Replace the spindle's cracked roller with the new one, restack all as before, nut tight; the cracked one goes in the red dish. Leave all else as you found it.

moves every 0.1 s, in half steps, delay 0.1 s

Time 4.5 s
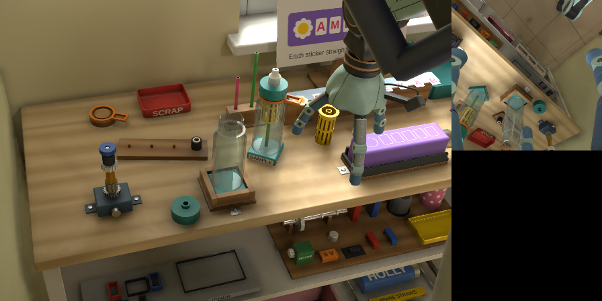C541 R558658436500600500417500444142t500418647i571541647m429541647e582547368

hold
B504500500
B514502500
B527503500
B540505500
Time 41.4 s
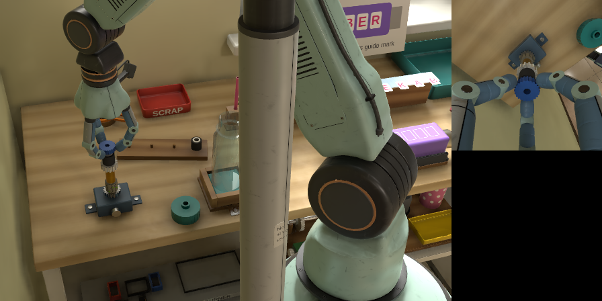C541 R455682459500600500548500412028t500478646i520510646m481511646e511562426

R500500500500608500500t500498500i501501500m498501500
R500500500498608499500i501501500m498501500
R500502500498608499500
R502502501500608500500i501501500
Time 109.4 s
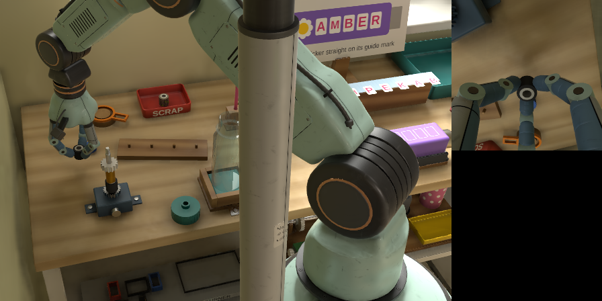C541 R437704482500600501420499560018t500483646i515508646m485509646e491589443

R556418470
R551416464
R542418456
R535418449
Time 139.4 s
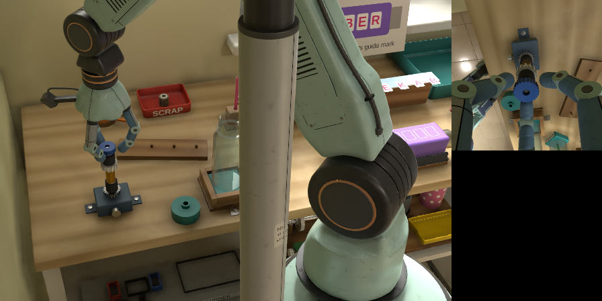C541 R455683459500600500525500597036t500474647i522513647m477513647e511562426

R500500500500396500500
R500500500500396500500
R500500500500394500500
R500500500500396500500
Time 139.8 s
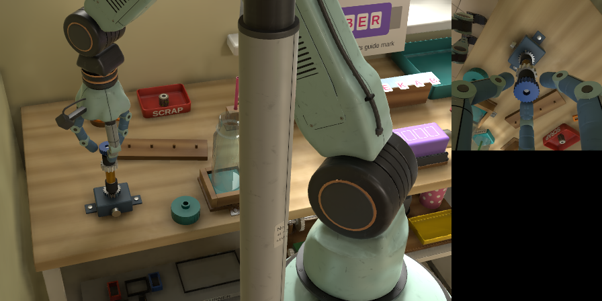C541 R455683459500600500440500580036t500474647i522513647m477513647e511562426

R500500500500396500500
R500500500500394500500
R500500500501394498500
R500500500501394498500
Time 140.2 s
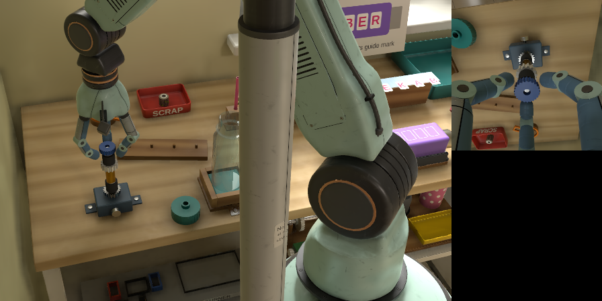C541 R455683459500600500403500524036t500474647i522513647m477513647e511562426

R500500500500394500500
R500500500500396500500
R500500500502396501500
R500500500500394500500
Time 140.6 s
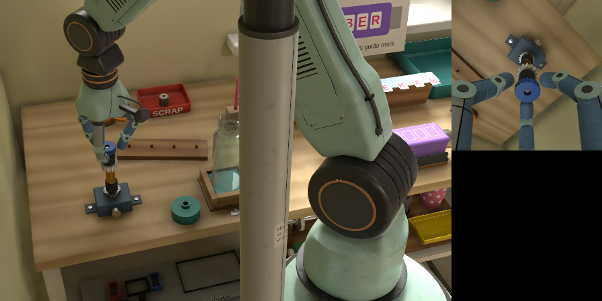C541 R455683459500600500420500440036t500474647i522513647m477513647e511562426

R500500500500394500500
R500500500500396500500
R500500500500394500500
R500500500502394501500
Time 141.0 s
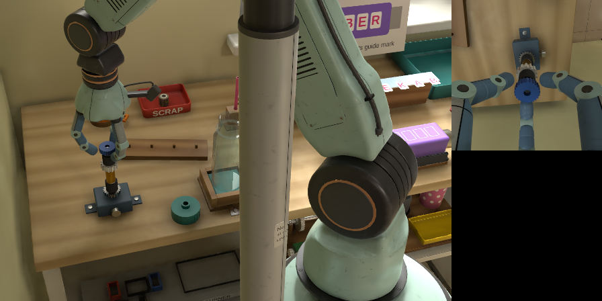C541 R455683459500600500487500401036t500474647i522513647m477513647e511562426

R500500500502396501500
R500500500501420498500
R500500500501460498500
hold
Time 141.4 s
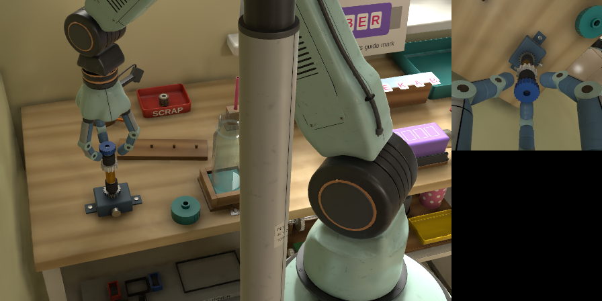C541 R455683459500600500550500413036t500474647i522513647m477513647e511562426

hold
Rt500505500i495497500m505497500
hold
Rt500505500i495497500m505497500
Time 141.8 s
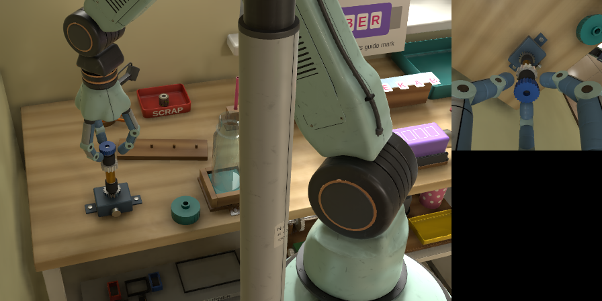C541 R455683459500600500551500414035t500475647i522513647m478513647e511562426

Rt500505500i495496499m505497499
Rt500501500i498499499m502499499
Rt500503498i494497497m506497497
Rt500506497i490494495m510494495
Ri491495496m510495496
R500500500500502500500i492495496m509495496
R500498500499522502500
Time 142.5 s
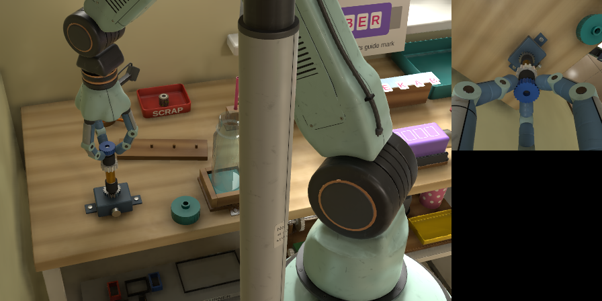C541 R455683459500600500551500414025t500480646i517510647m482510647e511562426

R500498500499548502500
R499500502500576500500
R500500500498598499500
R500498500498606499500
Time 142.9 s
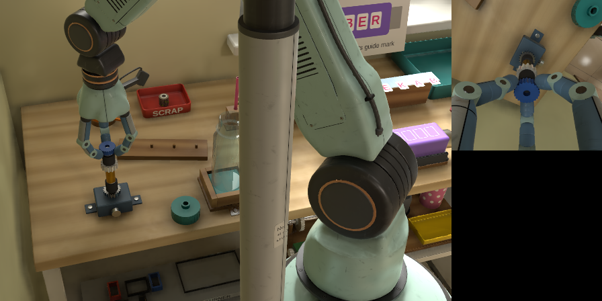C541 R455683459500600500519500402025t500480646i518510647m482511647e511562426

R500500500500610500500t500507497i489496495m509493495
R500500500500610500500i488495495m510492495
R500498500500608500500t500508497
R499500502500610500500m510492495
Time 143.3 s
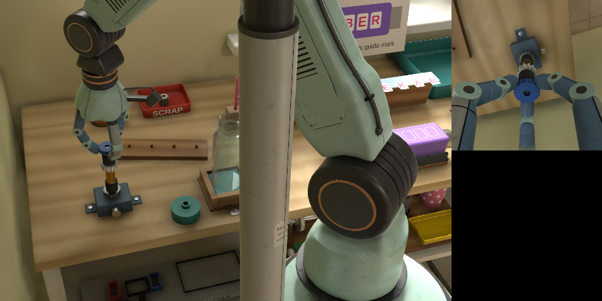C541 R455684459500600500434500425024t500480646i518510647m483511646e511562426

R499500502499610502500i487495495
R502498501499610502500
R502498501500608500500
R500500500498610499500
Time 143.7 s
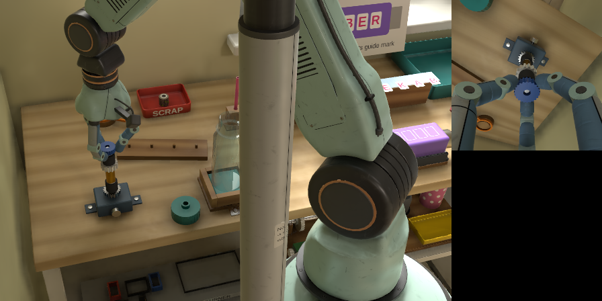C541 R455683459499600500401499487024t500480646i518510647m483510646e511562426

R499500502498610499500
R500500503500610500500
R500500500500608500500
R500500500500608500500
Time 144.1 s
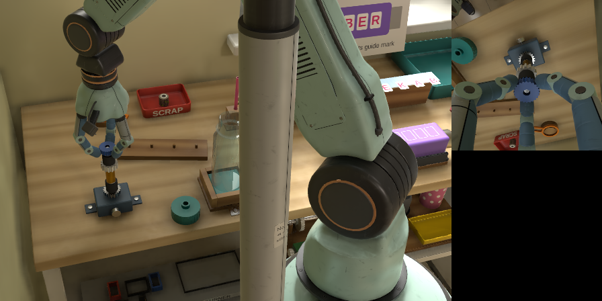C541 R455684459500600500423500564024t500480646i518509647m483510646e510562426

R502500501500610500500
R502500501500610500500
R502500501500610500500
R500500500500608500500i487496494m509492495
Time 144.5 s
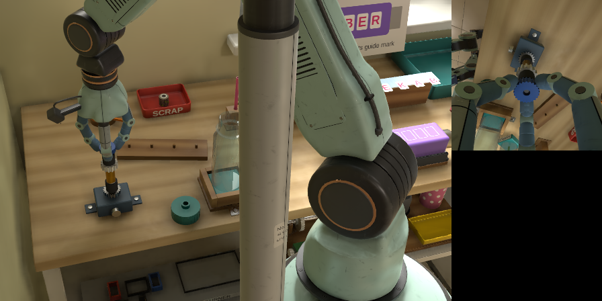C541 R455684459500600500494500600024t500480646i517509647m483510646e510562426

R500500500500610500500
R502500501500610500500
R502500501500608500500
R500500500500608500500
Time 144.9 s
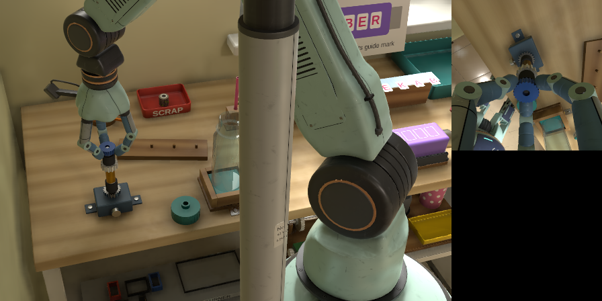C541 R455684459500600500569500572024t500480647i517510647m482509647e510562427

R500500500500608500500
R500500500500610500500
R500500500500602500500
R500500500500564500500
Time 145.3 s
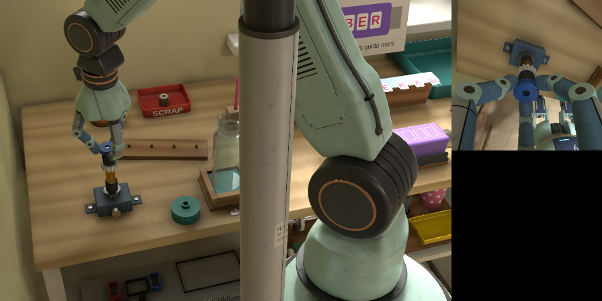C541 R455684459500600500600500499024t500480646i516510646m482509647e510562427

R500500500500524500500
Rt500507497i491496496m509494496
Rt500506497i493497497m507495497
Rt500505498i494498498m506496498
R500498500500498500500t500502499i498499499m502499499
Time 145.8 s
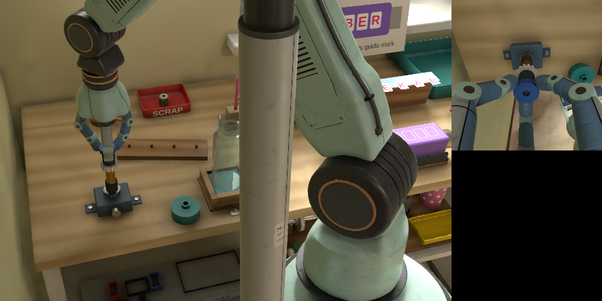C541 R455684459500600500596500471024t500480646i517510647m481509647e511562426

R500498500500490500500t500499500i501500500m499500500
R500500500500454500500t500497500i502501500m497501500
R500500500500416500500t500495500i504502500m496502500
R500500500500400500500
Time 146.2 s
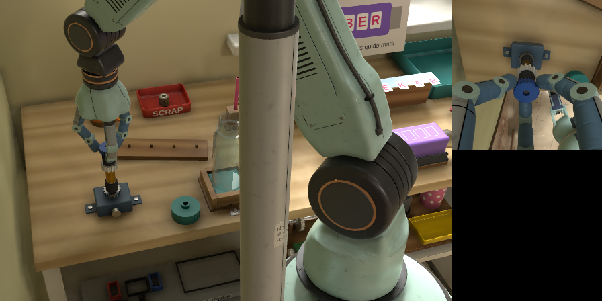C541 R455684459500600500600500494029t500477647i518511647m479510647e511562426

R500500500500396500500i503502500
R500500500500396500500i502501500m500501500
R500500500502396501500
R500500500502396501500m501501499
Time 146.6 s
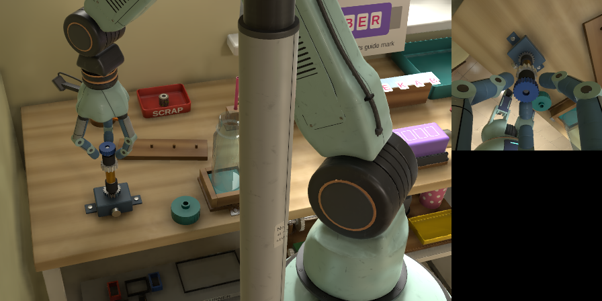C541 R455684459500600500568500573036t500474647i522513647m477512647e511562426

R500500500500396500500
R500500500500394500500
R500500500500396500500
R500500500500398500500
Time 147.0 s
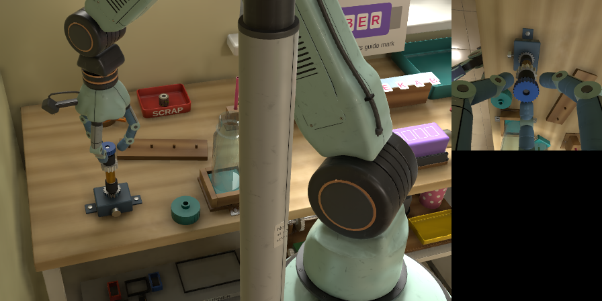C541 R455684459500600500506500600035t500474646i522513647m478513646e511562426

R500500500500396500500
R500500500500394500500
R500500500500396500500
R500500500502396501500
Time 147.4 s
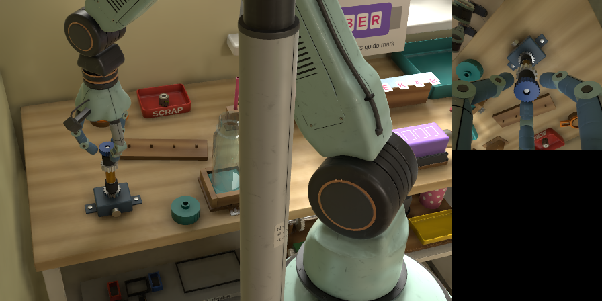C541 R455684459500600499434500575035t500474646i522513647m478513646e511562427

R500500500502396501500
R500500500501396498500
R500500500501396498500
R500500500500396500500
